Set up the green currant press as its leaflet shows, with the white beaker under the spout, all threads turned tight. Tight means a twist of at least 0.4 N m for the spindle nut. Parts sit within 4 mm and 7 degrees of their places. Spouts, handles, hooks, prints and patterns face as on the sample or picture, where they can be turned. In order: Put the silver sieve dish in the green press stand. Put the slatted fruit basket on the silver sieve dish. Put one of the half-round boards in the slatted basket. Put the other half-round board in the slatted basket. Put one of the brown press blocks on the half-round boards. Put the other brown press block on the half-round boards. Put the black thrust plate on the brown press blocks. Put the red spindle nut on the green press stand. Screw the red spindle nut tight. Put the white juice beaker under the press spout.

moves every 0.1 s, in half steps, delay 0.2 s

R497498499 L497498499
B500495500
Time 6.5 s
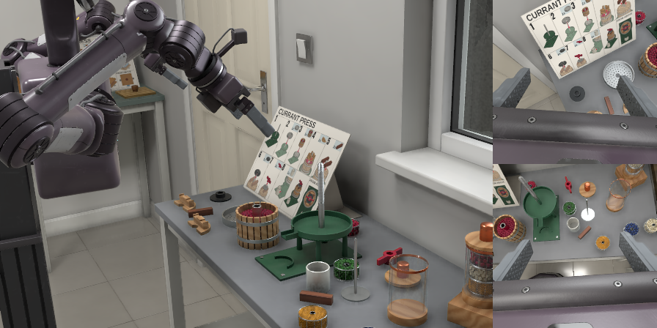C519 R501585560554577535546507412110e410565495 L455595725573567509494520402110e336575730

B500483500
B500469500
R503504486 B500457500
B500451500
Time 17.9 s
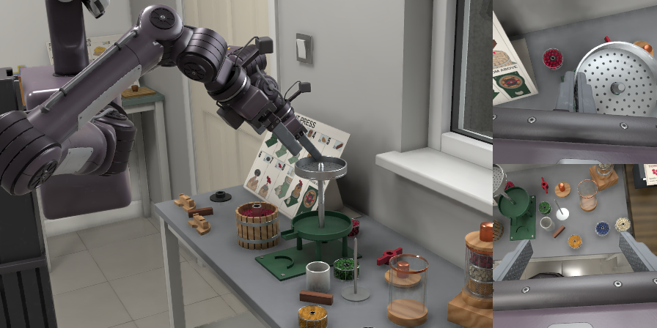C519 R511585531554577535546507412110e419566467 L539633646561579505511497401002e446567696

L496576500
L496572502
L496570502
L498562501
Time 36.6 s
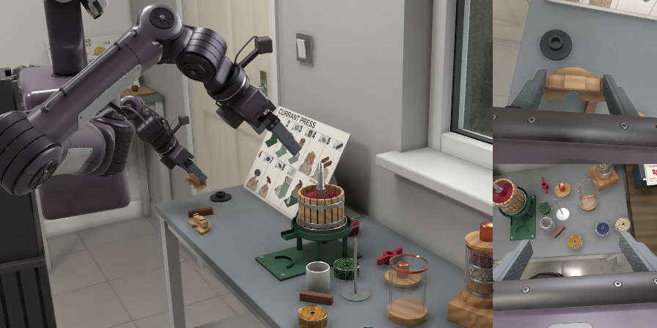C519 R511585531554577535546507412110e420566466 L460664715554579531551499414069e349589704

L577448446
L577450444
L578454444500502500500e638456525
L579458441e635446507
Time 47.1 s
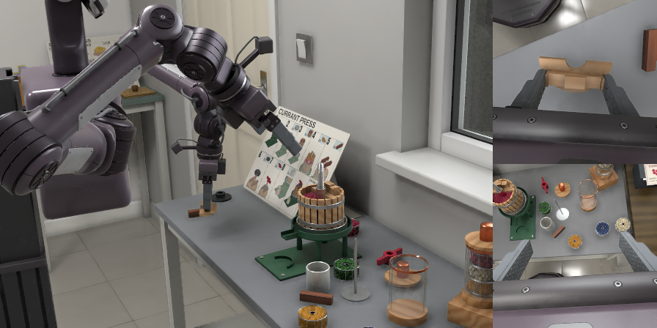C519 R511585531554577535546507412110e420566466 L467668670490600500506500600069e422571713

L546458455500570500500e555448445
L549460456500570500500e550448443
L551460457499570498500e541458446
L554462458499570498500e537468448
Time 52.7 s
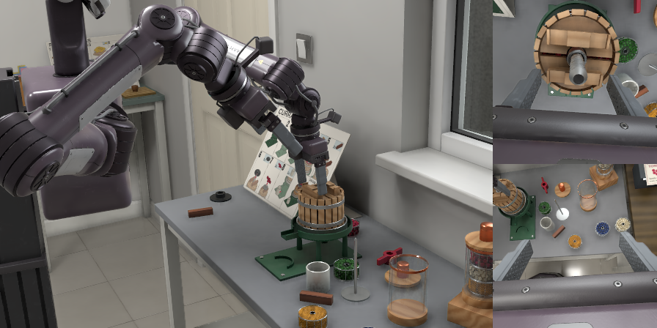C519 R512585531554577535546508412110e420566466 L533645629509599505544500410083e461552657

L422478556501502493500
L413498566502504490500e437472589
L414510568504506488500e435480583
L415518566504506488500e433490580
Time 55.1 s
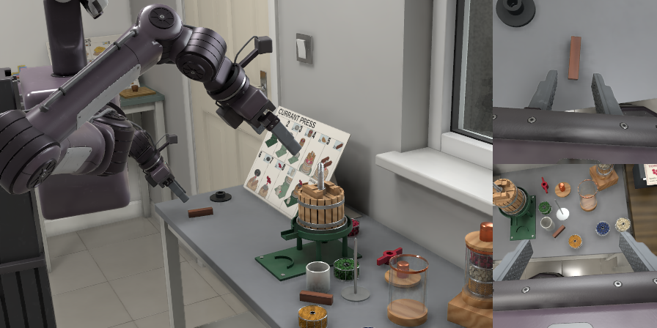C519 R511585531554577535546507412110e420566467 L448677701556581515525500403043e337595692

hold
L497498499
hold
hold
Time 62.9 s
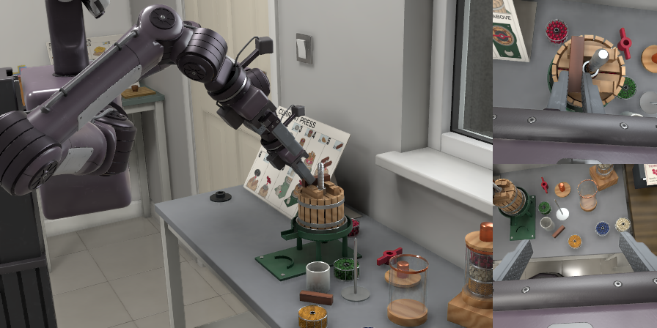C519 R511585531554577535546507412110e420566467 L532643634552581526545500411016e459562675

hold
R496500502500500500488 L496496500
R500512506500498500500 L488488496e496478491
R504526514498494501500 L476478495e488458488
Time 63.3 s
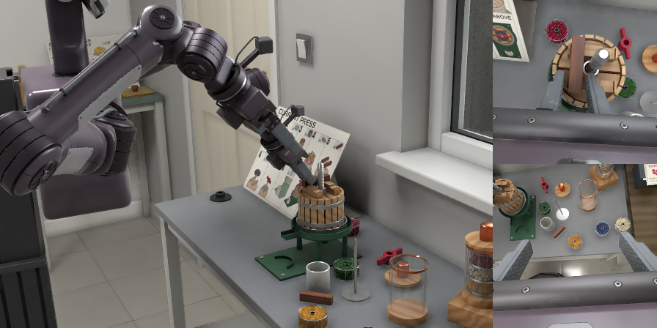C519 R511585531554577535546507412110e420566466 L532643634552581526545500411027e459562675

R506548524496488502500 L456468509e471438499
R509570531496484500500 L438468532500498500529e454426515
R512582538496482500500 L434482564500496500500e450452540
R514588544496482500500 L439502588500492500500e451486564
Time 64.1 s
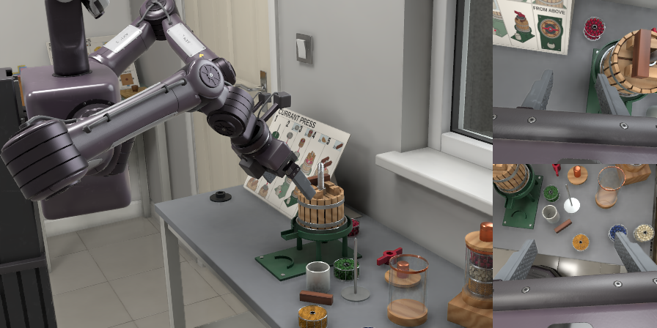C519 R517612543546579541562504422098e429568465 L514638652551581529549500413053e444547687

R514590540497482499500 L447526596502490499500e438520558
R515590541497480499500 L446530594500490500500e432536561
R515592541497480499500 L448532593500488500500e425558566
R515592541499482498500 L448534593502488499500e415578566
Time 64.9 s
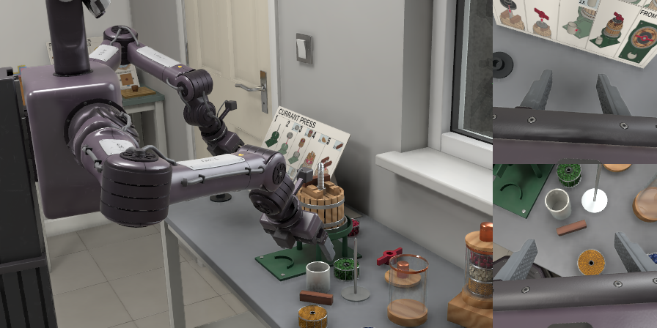C519 R525654561532580551583502444098e458581468 L491651693547580538562500422056e410567716

R510568530501482497500 L445544586501490497500
R508552525501484497500 L446548583501490497500
R502536516501488497500 L449550580503490497500
R500522511501492497500 L455552573504490498500
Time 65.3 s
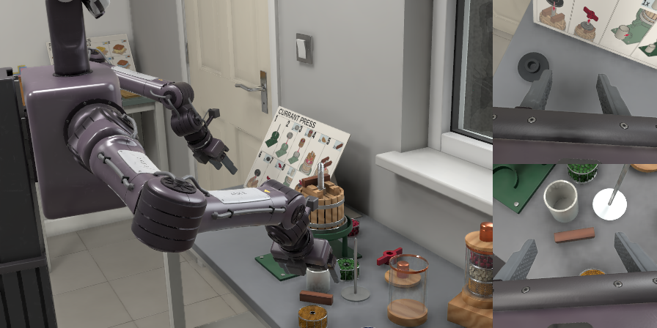C519 R528674570525579556591501459098e468593473 L478662715545578543569500428056e384582719

R500510504500496500500 L466550559502490499500
L479546543501492497500
L494534526501494497500
L499524513501496497500
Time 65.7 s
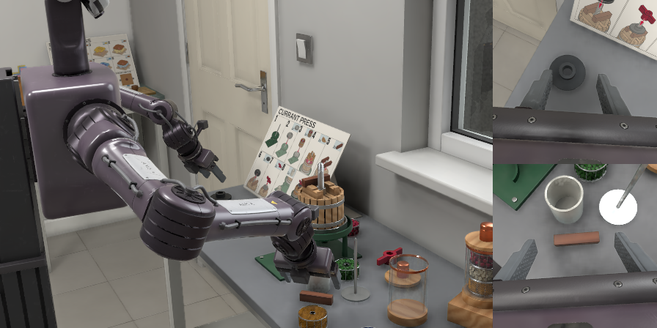C519 R528678572522579557593500464098e471598475 L469673729542577547574501433056e371587716

L502510504
L498502501
hold
R499500498
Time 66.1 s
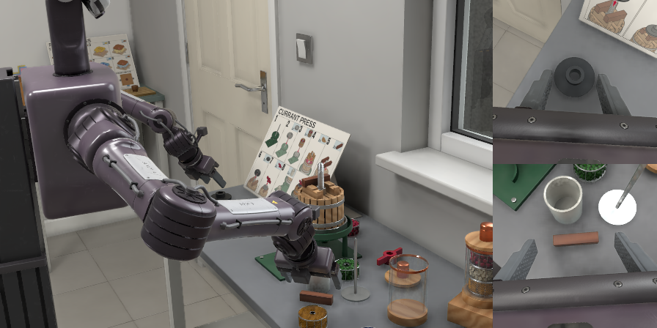C519 R529678572522579557593500463098e471598475 L469678734542576549576500435056e372587716

hold
hold
R497498499 L500498496
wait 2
L499498498
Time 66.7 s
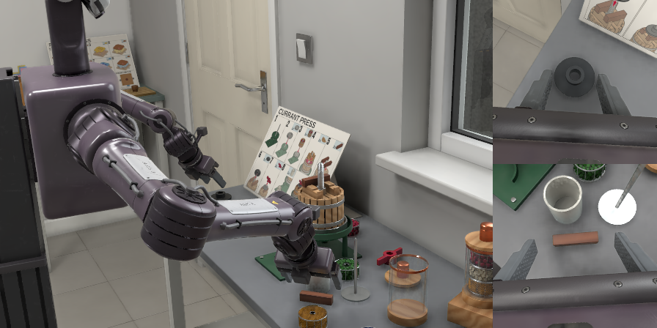C519 R529678572522579557593500463098e471598475 L469678733542576549576500435056e373587716

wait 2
R502514504
R502528510
R504536516
R507538517
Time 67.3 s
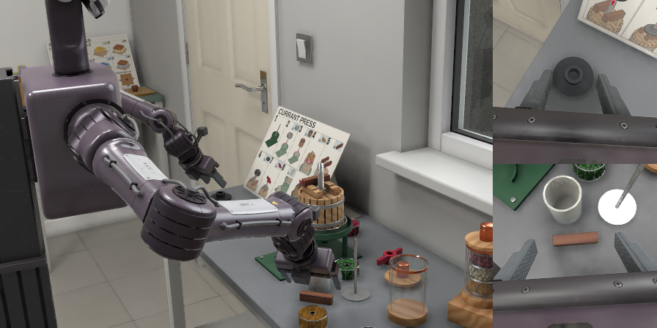C519 R529679572523579557593500463098e471599475 L469678733542576549576500435056e373587716

R504530514
R501518508
R499508503
hold
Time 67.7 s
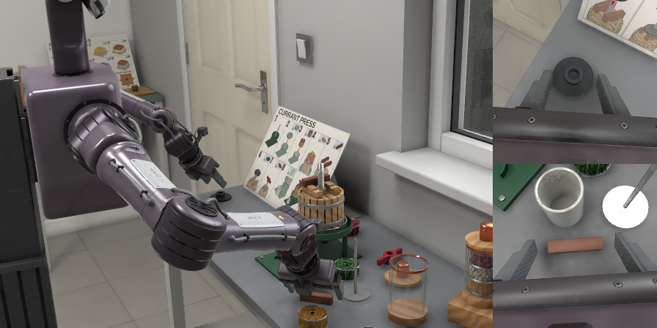C519 R530687576522579557593500463098e474604479 L469678733542576549576500435056e373587716

hold
R499498498500500500462
hold
hold
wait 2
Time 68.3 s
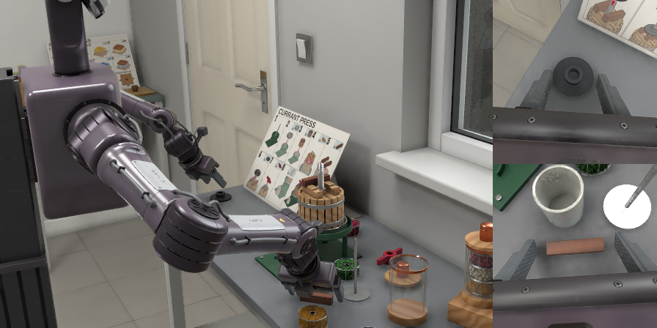C519 R530688576522579557593500463098e474605479 L469678733542576549576500435056e373587716

hold
hold
hold
R499496498
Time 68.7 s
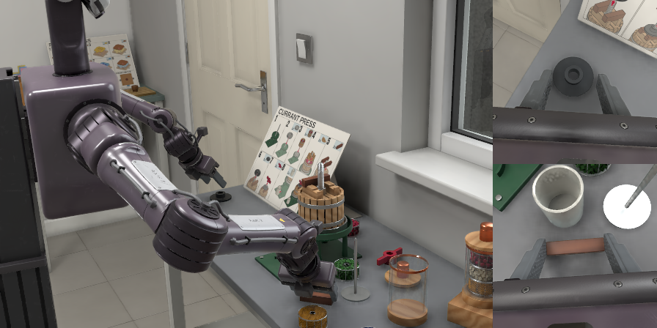C519 R530688576522579557593500463071e474605479 L469678733542576549576500435056e373587716

R499484498
R498464501502498499500
R493438505502494499500
R490414508504486498500
R484400520506476498500
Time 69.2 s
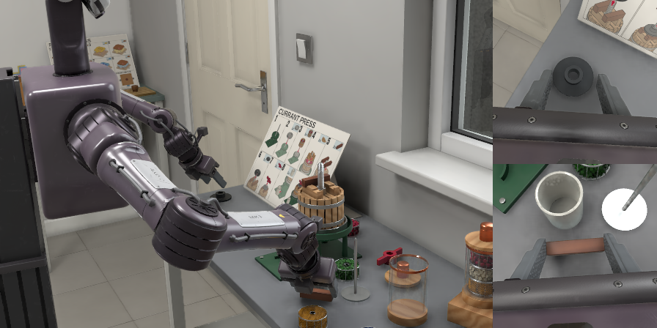C519 R530686576522579557593500464071e474603479 L469678733542576549576500435056e373587716

R481396532507470497500
R480400545508466499500
R485408558509464501500
R498420572509464501500e561510553
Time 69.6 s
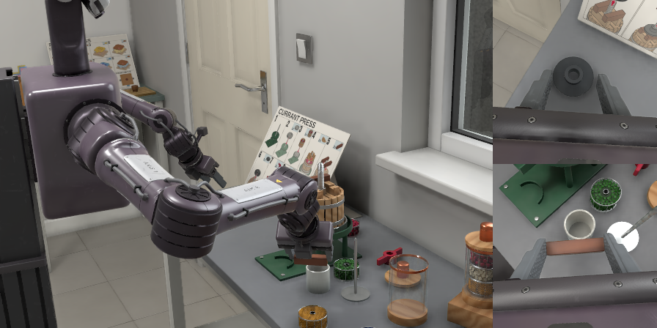C519 R527664581514576564598499479071e474598477 L469678733542576549576500435056e373587716

R514430581509464501500
R531446585509464501500
R542460585509464501500
R546472585509466501500
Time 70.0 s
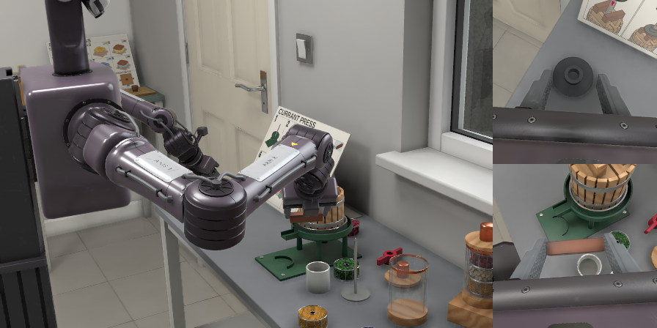C519 R527645596495571570600500507071e486600488 L469678733542576549576500435056e373587716

R543480582510466502500e564466623
R535488570507472501500e549452612
R527492556504480500500e534448597
R518496538504490500500e519462566
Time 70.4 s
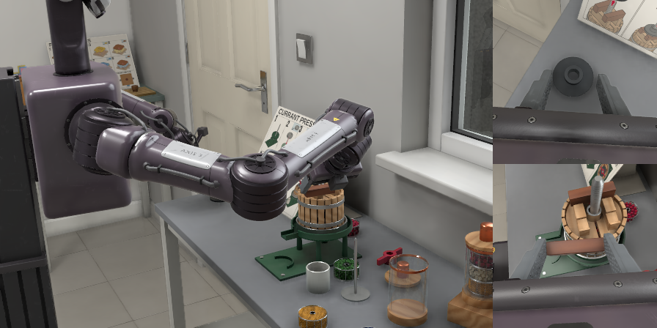C519 R537639616473566570594501535071e502597513 L469679733542576549576500435056e373587716

R512496523502496499500
R503498507
hold
hold
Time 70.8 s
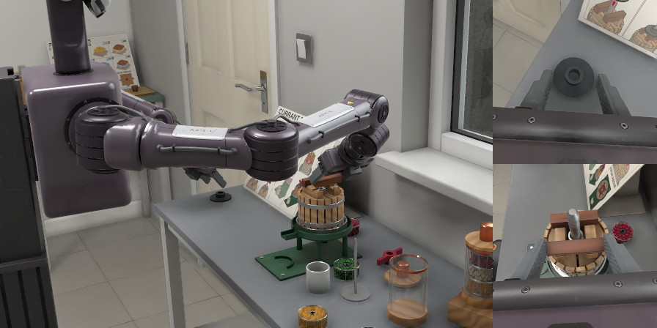C519 R541638625466564569590500544071e507588528 L469678733542576549576499435056e373587716

hold
hold
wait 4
R493504503
R488510507
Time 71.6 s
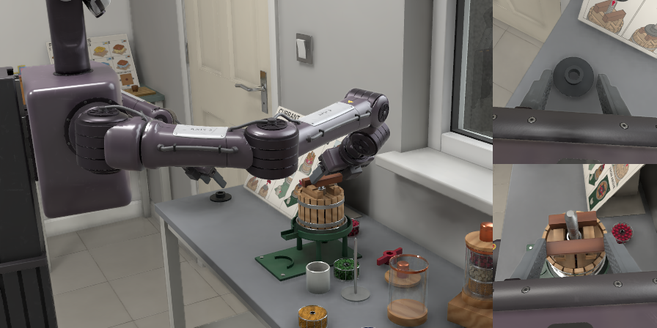C519 R542638626466564569590500544071e507588529 L469679733542576549576500435056e373587716

R489512505
R496510500
R500508494
R502506488499500498500
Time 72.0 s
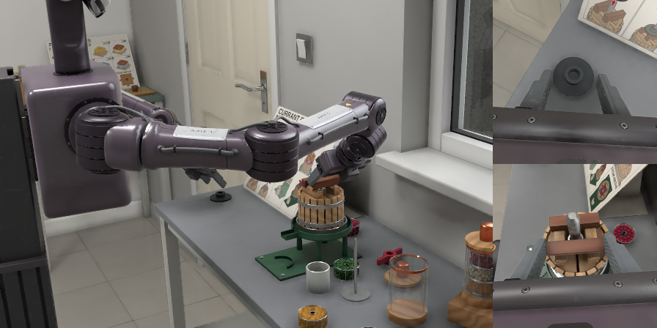C519 R540640627466564569590500544071e507590529 L469679733542576549576500435056e373587716

R501504491491500493500
R497502497481500491500
R494502502476500488500
R495504504476500488500
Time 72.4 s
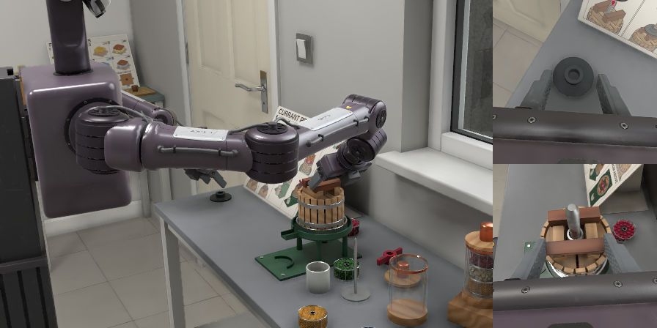C519 R541642626467567567590499544071e507589529 L469678733542576549576500435056e373587716

R498502501486500493500
hold
R498500496500502500500
hold
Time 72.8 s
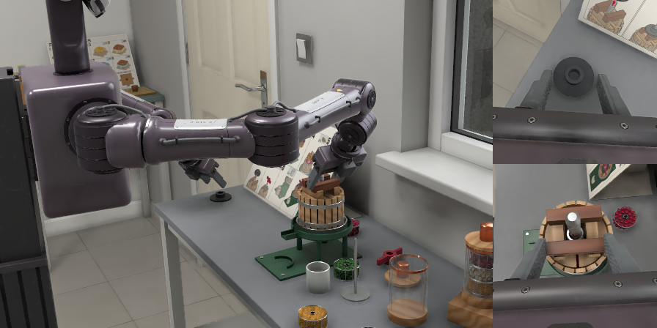C519 R540642627473579555590500544071e507584534 L469679733542576549576500435056e373587716

hold
L502512504
L508526510501498502500e532502509
Re500494504 L512534512
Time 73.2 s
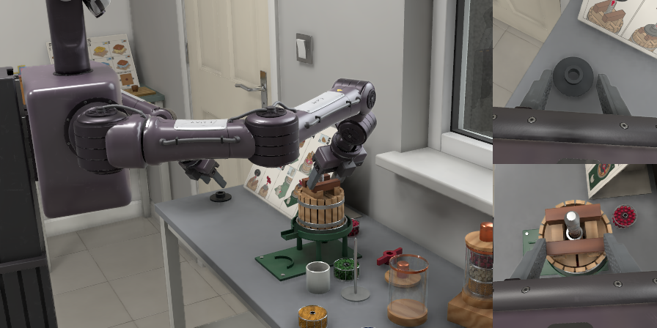C519 R541642627473579556590500544071e507584534 L469678733542576549576500435056e373587716

L511536511
L508526510
R498500496502500499511 L504516505500500500462
L501506502
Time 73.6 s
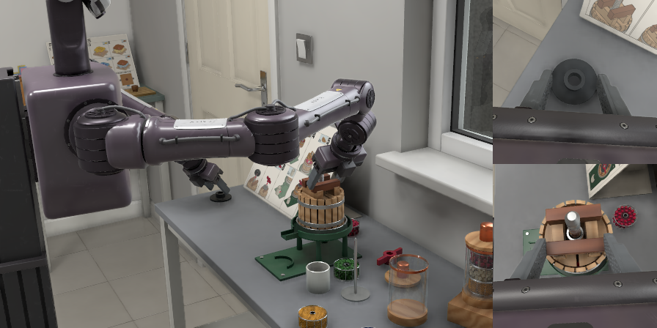C519 R540642627473579555590500544071e507584533 L472686736541577549577501436056e380587718

hold
hold
hold
hold
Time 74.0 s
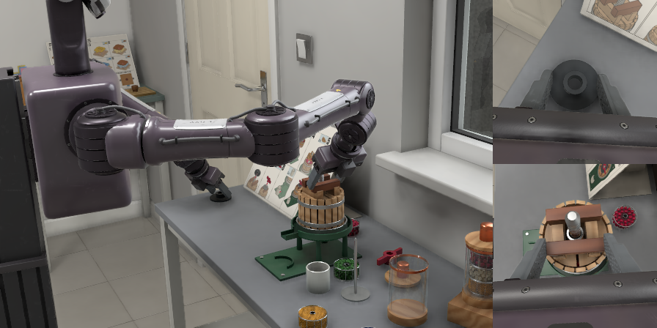C519 R540642627473578556590500544071e507584533 L472688737541577549577501436049e382588718

R497498499
hold
R498496496 L499494498
R501492491 L498482496
R504486483e499484498 L501464493
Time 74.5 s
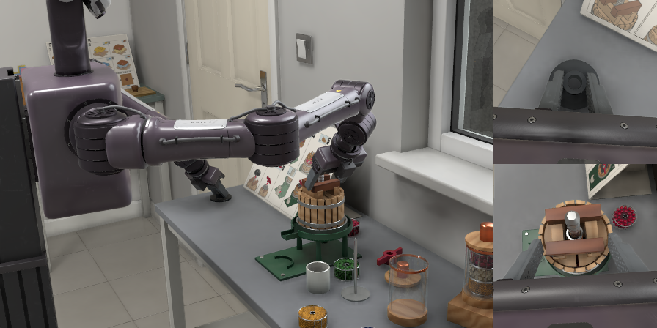C519 R540643627473578556590500544082e507584533 L472688737541577549577501436028e382588718

R507478471500500500500e497472493 L511440480500504500500
R508470458497504499500 L521422463500510500500
R505470439492514501500 L532416446502514499500
R503476425486528502500 L540420436502518499500
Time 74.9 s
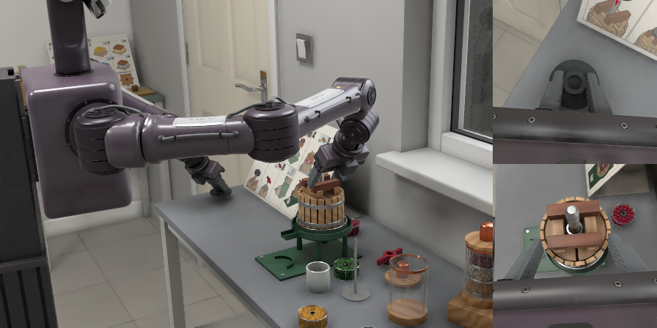C519 R542640624473579556590500544082e507581531 L473681735542577549576500435028e379587718

R501480419481544501500 L547426426500522500500
R500484418477558501500e476482426 L548432424500522500500
R499486418478564498500e471482425 L549438421500522500500
R494488418481568497500e469496431 L551440418500522500500
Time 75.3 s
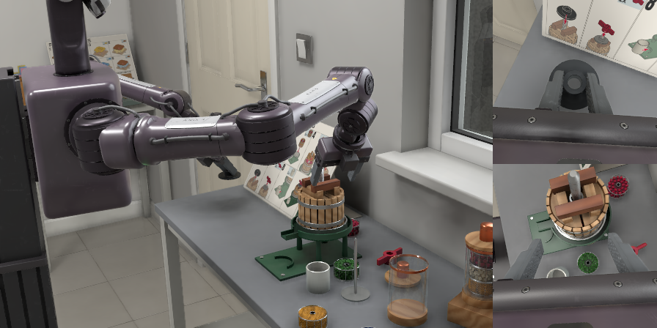C519 R543635609484584552597504523082e504578517 L482664722548577543566500425028e380585718

R495490415488568496500e465500432 L551442418500522500500
R495488415493568494500e459486437 L552444416500522500500
R494488418496568491500e459490443 L553446413500522500500
R493488421500568489500e462504451 L551448414499520498500
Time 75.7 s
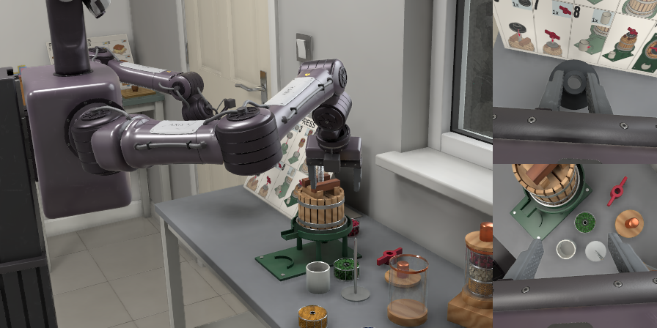C519 R543632591510591541596502472082e496576500 L494651704554577534552501415028e393581719

R496488428505568487500e461504453 L554450415499522498500
R497490436509566485500 L554454415500522500500
R498492449513564484500 L553454413500522500500
R498492460516558482500 L553454413501522497500
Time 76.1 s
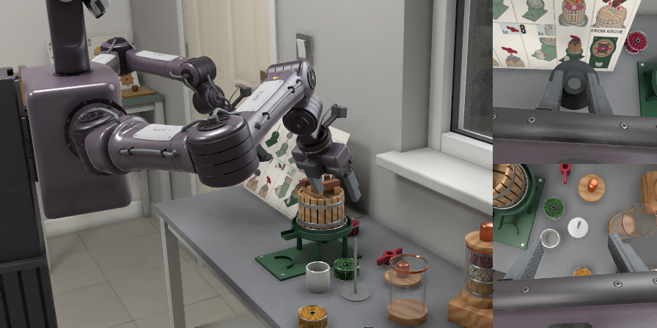C519 R542630575534589530573496432082e486575487 L504641688559577525539500408028e409575717

R497494471514542488500 L555458412501522497500
R497494482510526492500 L554462411500522500500
R499496492505512496500 L554466411500522500500
L554468411499522498500e563480454
